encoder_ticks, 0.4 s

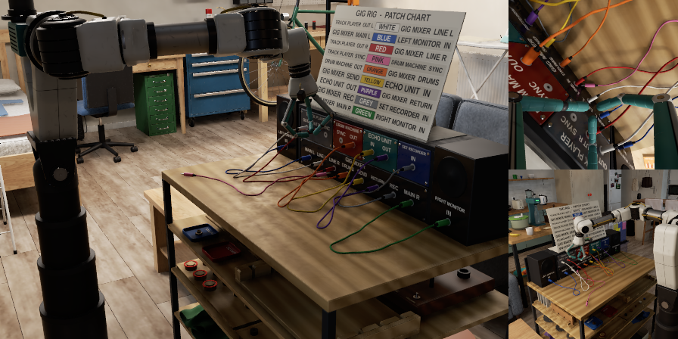R joints 94 22 -104 83 83 -72 -51, 715 -59 112, 21 0 -98, -40 91 -9, 17, tips 0 -15 165, 12 7 167, -15 7 166. Torso joints 416. Base. Camera -212 -1421 569, 45 84 -31, 88 -48 -2
3121,2293,861,2995,2998,1230,1473,17,0,-15,165,12,7,167,-15,7,166,416,0,0,2048

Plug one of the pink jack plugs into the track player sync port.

3129,2319,825,3076,2907,1277,1577,16,0,-15,167,12,7,167,-12,7,168,415,0,0,2048
